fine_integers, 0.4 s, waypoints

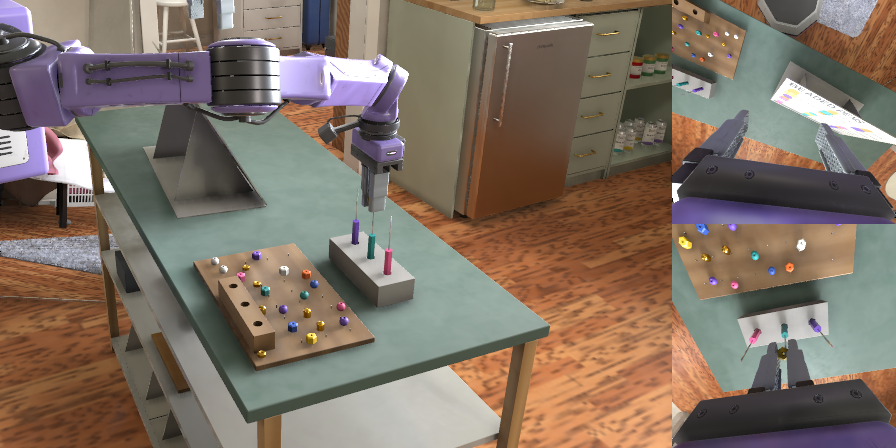R 629 -356 155, 1 0 -100, 23 97 0, 14. L 559 45 404, 1 0 -100, 0 100 0, 94. Base. Camera -214 -1242 721, 58 68 -45, 77 -64 4
62945,-35648,15527,3618,31160,51,1429,55898,4510,40395,67,31339,23,9400,0,0,0

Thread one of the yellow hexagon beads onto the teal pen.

63099,-35775,10727,3618,31280,-19,1019,56245,4283,40197,93,31395,57,9400,-1,9,-1
